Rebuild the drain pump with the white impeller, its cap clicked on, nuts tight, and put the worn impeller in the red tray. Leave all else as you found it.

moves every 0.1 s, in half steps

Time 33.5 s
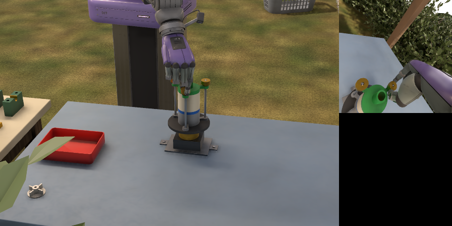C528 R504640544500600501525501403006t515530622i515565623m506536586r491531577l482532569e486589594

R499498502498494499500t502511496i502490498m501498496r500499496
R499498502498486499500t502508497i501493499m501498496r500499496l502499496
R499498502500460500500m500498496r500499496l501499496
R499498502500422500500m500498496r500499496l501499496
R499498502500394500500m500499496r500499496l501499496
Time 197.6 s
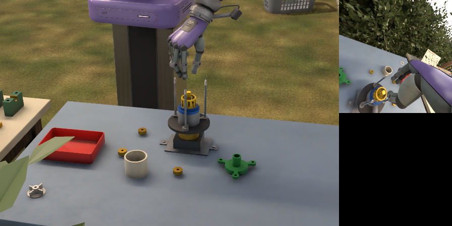C528 R507634554499600500428500431027t515526622i524568623m506568623r491531578l482532570e513584598

R501536511501492498500
R499536504
R498524501
hold
hold
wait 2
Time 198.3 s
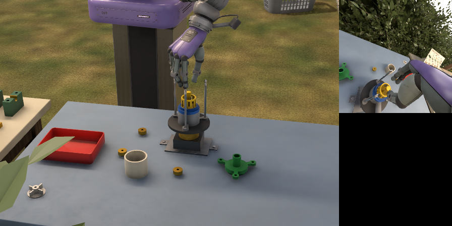C528 R507640555500600500429500429027t515527622i524568623m506568623r491531578l482532570e512589600

hold
hold
R498498499
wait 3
R498512501
R498524499
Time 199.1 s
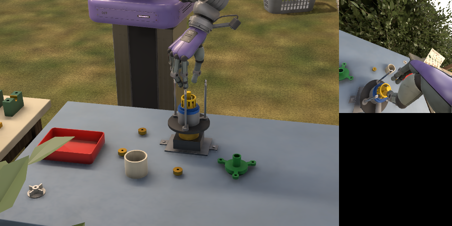C528 R507641555500600500429500429027t515527622i524568623m506568623r491531578l482532570e512590599

R498528499
R498524499
R498520501
R498514501
R499506502
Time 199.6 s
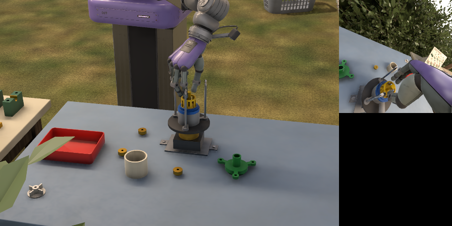C528 R507647555500600500429500429027t515527622i524568623m506568623r491531578l482532570e512595599

hold
hold
Rt500501500i500497500m500497500
Rt500505500i500494500m500494500
R498498501i500493499
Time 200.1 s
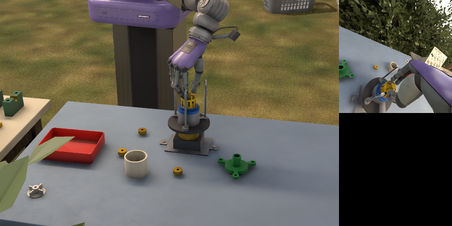C528 R507647555500600500429500429020t515529622i524564623m506564623r491531578l482532570e512596599

Rt500504500i500494499m500494500
Rt500504500i500496499m500494500
Rt500504500m500494500
Rt500504500i500499500m500494500
Rt500504500m500494499
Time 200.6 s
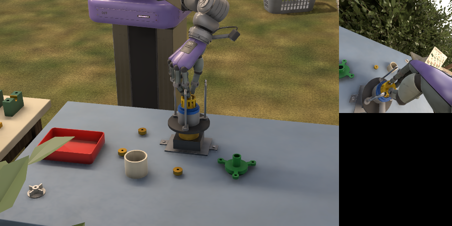C528 R507647555500600500429500429008t516534622i524559622m506556624r491531578l482532570e512596599

Rt499500500m500499499
Ri500498500
Ri500496499
Ri500495499
Ri500495499
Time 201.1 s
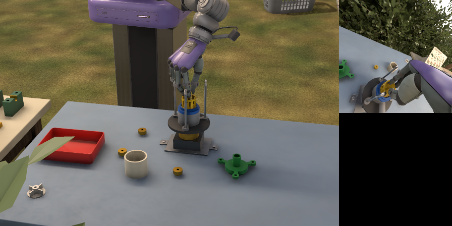C528 R507647555500600500429500429008t514533622i524556622m506556622r491531578l482532570e512596599

Rt501506498i499499500m500499499
Rt502511497i499499500m500497499r500499496l501500497
Rt502509497i499500500m500498499l502499496
Ri499497499m500497499r500499496
Rt501507498i499495499m500496499r500499496l501499496
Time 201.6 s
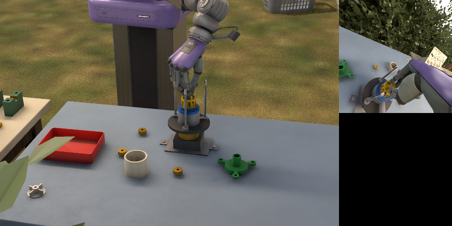C528 R507647555500600500429500429005t515536621i524558622m506555622r491530575l483531566e512596599

Rt501508497i499494498m500495498r500499496l501499496
Rr500499496
Rt501509497m499496498r500499496l501500496
Rr500499496
R498494501
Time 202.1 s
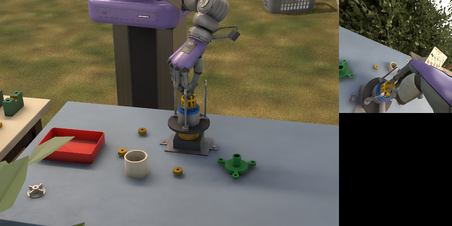C528 R507647555500600500429500429004t515536622i524557622m506554622r492529569l483530560e512596599

R498486501m500497499r500499496l501500498
R499472502
R499460502t500508497m500498499r500500496l500501498
R498442501
R498422501
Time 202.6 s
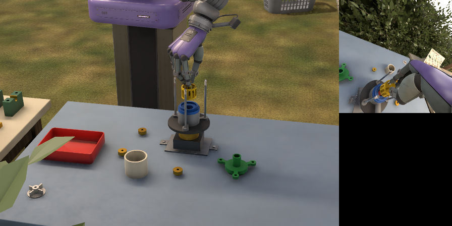C528 R507637555500600500429500429004t515537621i524557622m506554622r492528566l483531557e512589599

R499416502r500500497
R501422502t501509497m500496499
R511434513500496500500t501511496i498493498m500496498r500501498
R527448532500494500500t501512496m500495498
R544472551500494500500t501510497m500496498
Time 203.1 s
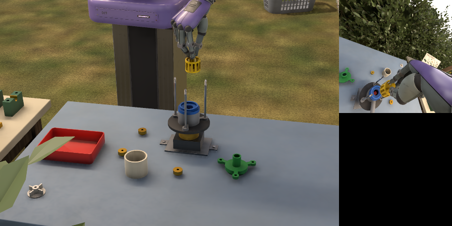C528 R511620559500600500431500427003t515537621i523557622m506553622r492529564l483531557e514574602

R559500566500494500500t501508498i499494499m500498499r500500498
R562528569500492500500t501509497m500497498
R557552565500492500500t501508497
R547574554500492500500t501509496
R540588544500490500500t501511496i499494498m500496498
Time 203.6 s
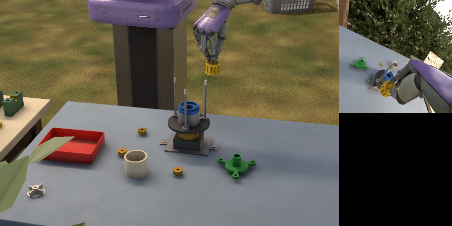C528 R525632574499600500436499423004t515537622i524557622m506554622r492529564l483531556e524582617

R530594535502490499500t501513495i499493498
R523598529502492499500
R515602521501492498500m499495498
R510604515501492498500i498493498
R506600510500492500500
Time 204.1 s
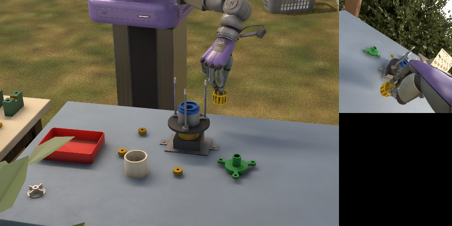C528 R531659580500600500442500418003t514537621i524556622m506553622r492529564l483531556e527603623

R504594507500492500500
R501578504501494498500
R499560502501496498500
R498536499
R498514499
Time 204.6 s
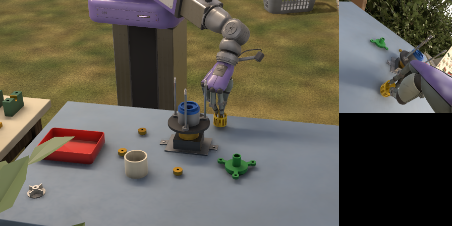C528 R531675580500600500446500416003t514537621i524556622m506553622r492529564l483531556e527619624

Rt502508498i498495499m500497499
hold
hold
Rt502509497
hold
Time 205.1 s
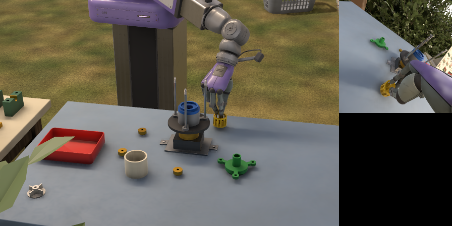C528 R531676580500600501446500416004t514536622i523556622m506553622r492529564l483531556e527619624

hold
R498504501501500498500
R498508501501500496500
R498510499
R498508499502500499500
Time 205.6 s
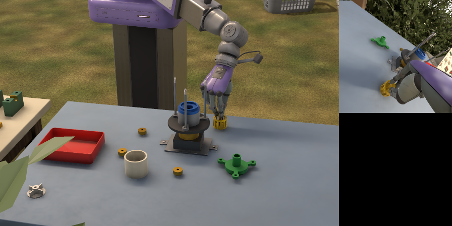C528 R531677580502600501446502416004t514536622i523556622m506553622r492529564l483531556e526620624

hold
Rt501507497i500496499m500498499r500500499
R499498502t500502500i500499500m500499500
Rt500499500i500501500m500501500r499500500l500500499
Rr499500500l500500499
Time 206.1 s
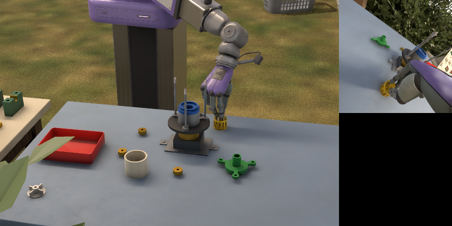C528 R531678580502600502446503416006t514535623i524558622m506554622r492529564l483531556e526620623

Rt500499500i499501500m500501500r500500499l500500501
Ri500501500m500502500r501500500l500500501
Rt500497500i500503501m500504500
Rt501494499i500507501m500510500r500500503l500500502
Rt501492500i500509501m500512501l501499506
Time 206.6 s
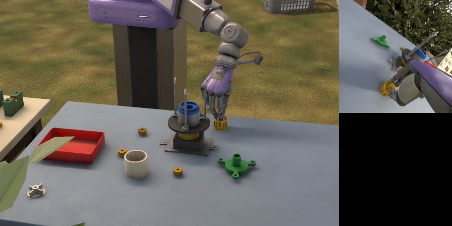C528 R531678580502600502446503416013t514532622i523561623m506559622r493529565l482531557e526620623

Rt501495500r499501509l500500510
Ri500504500l500501510
Ri500501500
Rr500501503l500502505
Rr500501503l500501502
Rl500501502
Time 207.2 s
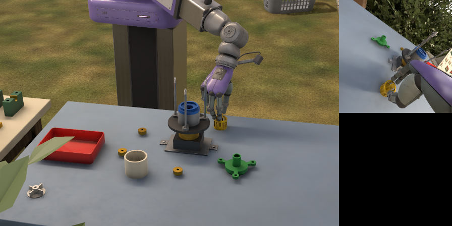C528 R531678580502600502446503416026t515527622i523568623m506568623r492531576l482532569e526620623

Rr499501502l500500502
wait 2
R498474499
R498448499
R498420501
R499404502
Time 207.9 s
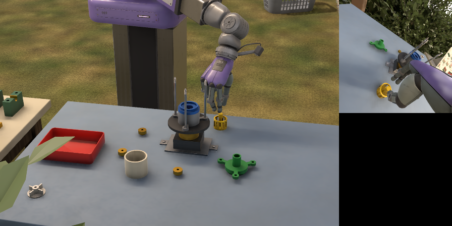C528 R531669580502600502446502416026t515527622i523568623m506568623r491531578l481532570e526613624

R499394502
R498394499
R498406499
R498426499
R499456502
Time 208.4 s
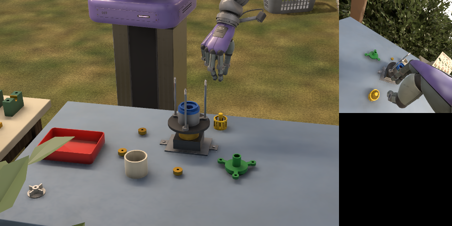C528 R531645580502600502446503416026t515527622i523568623m506568623r491531578l481532570e526593624

hold
hold
hold
hold
Ri500501500
Rt500496501i500506500m500498498
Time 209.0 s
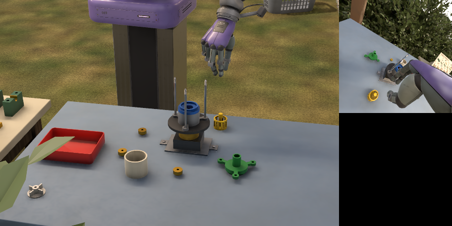C528 R531643580502600502446503416026t515527622i523568623m506568623r491531578l481532570e526591624

Rt500485502i498517500m499488493
Rt500473501i496528497m499476480
Rt500469499i495529495m500477474
Rt500476498i494519495m501482473
Rt500487498
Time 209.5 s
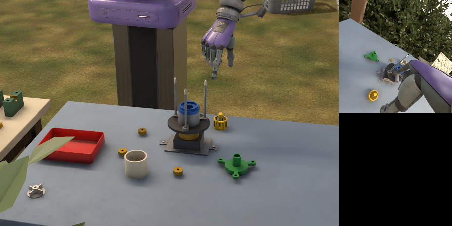C528 R531643580502600502446503416063t515493623i517602619m506540593r491531578l481532570e526591624

Rm501495490
Ri499501500
R498494499500498500500t500501500i500499501
R495478497499488502500t500505500i500496502
R490460491501476504500t500509500i500493502
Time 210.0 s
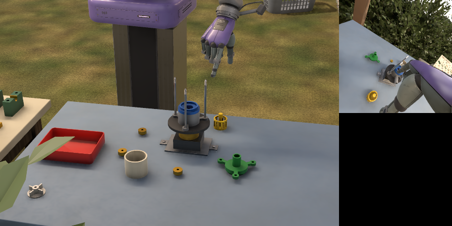C528 R531640580500600502451502413061t515493622i516601620m506536587r491531578l481532570e525590624

R476446475504464509500t500511500i500491503
R460444458503454511500t500501500i500498500
R443456441503448513500t500505500i500494501m500499498r500499498l501500499
R435472433500446515500t500502500i500501500m500499500r501500500l501500500
R432488428498446514500t500504500i499497501m500500501
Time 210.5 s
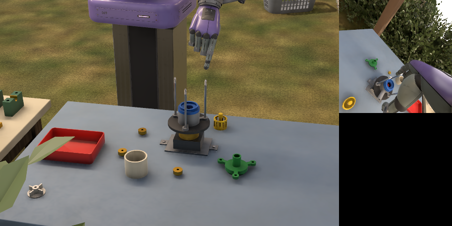C528 R519630566488599502491501400049t515501622i516594621m506536586r492531578l482532570e512581616

R434500430498446514500t500503500m500501501
R443512443497454512500i500497501
R456522457495462509500t500504500i500497501m500500499r499500499
R473534476497476505500t500499500i500499500m500499500r499500500
R488546491497488503500t500502500i500497501m500499500
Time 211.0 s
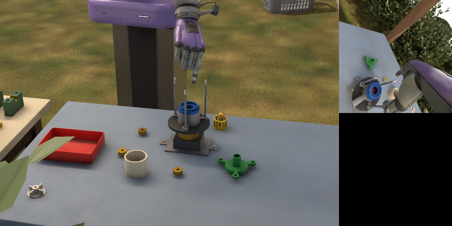C528 R507635554480598495524500403044t515504622i515591622m506536587r491531578l482532570e497585606

R496560499t500499500i500501500m500500501
R498568501i500501500m500501500
R499560502500500500500
R499544502
R499522502
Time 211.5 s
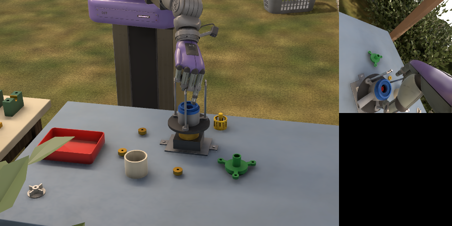C528 R507649554480598495525500403045t515504622i515591622m506537587r491532578l482532570e497597606

R497508503
hold
hold
hold
R499516502
R499532502
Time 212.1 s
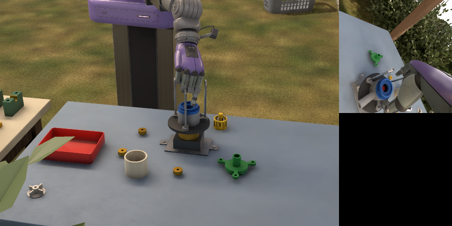C528 R507651554480598495525500403045t515504622i515591622m506537587r491532578l482532570e497599606

R498542501
R498542501
R498532501
R499520502
R499508502
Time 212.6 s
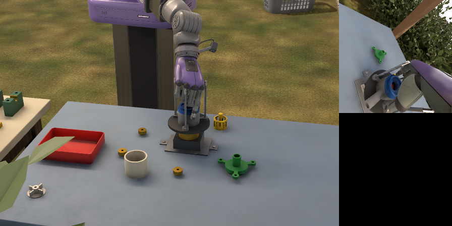C528 R507660554480598495525500403045t515504622i515591622m506537587r491532578l482532570e497607606

hold
hold
R498498501t500501499i500498500
Rt500504500i500495501
Ri500497501
Ri500498500
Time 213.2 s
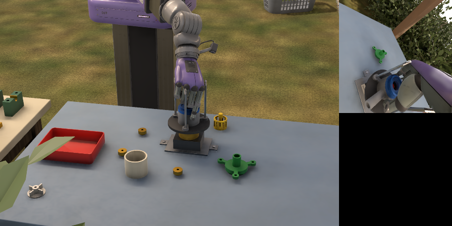C528 R507661555480598495525500403041t515507622i515588622m506537587r491532578l482532570e497607606

Rt500502500i500496501
Ri500495501
Rt500502500i500492501
Rt499502500
Rt499502500i499497500
Rt500503500i500504500
Rt500503500i500498500r500500499
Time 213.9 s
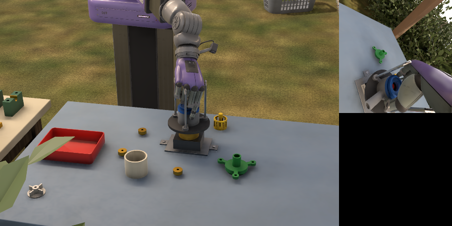C528 R507661555480598495525500403034t515510622i515583623m506537587r491532578l482532570e497607606

Rt501512499i501488500m500498496r500499496l501500497
Rt501520497i501478499l502499496
Rt501521496i501479498m500498496r500499496
Rt502524495i502478497m500498496r500499496l502500496
Rm500498496r500499496l501499496
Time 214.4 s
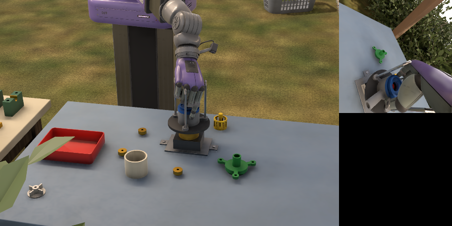C528 R507661555480598495525500403029t515513622i515580623m506534581r491530574l483531565e497607606

Rt502523495m500499496r500499496l501499496
Ri502477498m500499496r500499496l501499496
Rm500499496r500499496l501500497
Rt501521496m500499496r500499496
R498490501m501499496r500499496l500501498
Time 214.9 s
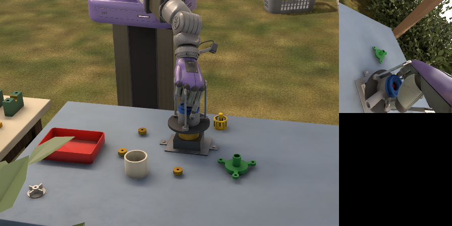C528 R507661555480598495525500403028t515513622i516581623m506532575r492529569l484530559e497607606

R498476501m501499496r500500496
R499460502
R499450502m500500497r500500496l500500499
R499448502
R498446499
